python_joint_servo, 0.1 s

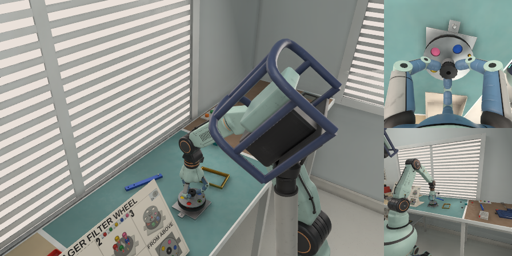R joints -2 14 109 0 47 -165, 428 19 65, -1 0 -100, -98 21 1, 31, tips 0 -23 132, 21 11 134, -21 11 133. Torso joints 206. Base. Camera -260 769 1017, 57 -62 -53, -73 -68 1
arm.servo_j([-0.041, 0.248, 1.897, -0.006, 0.827, -2.884])
arm.gripper.move(0.031)
arm.move_thumb(0.000, -0.023, 0.132)
arm.move_index(0.021, 0.011, 0.134)
arm.move_middle(-0.021, 0.011, 0.133)
torso.move(0.206)
base.move(0.000, 0.000, 0.000)

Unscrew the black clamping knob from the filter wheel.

arm.servo_j([-0.039, 0.248, 1.900, 0.000, 0.822, -2.471])
arm.gripper.move(0.038)
arm.move_thumb(0.000, -0.027, 0.131)
arm.move_index(0.023, 0.013, 0.132)
arm.move_middle(-0.024, 0.013, 0.132)
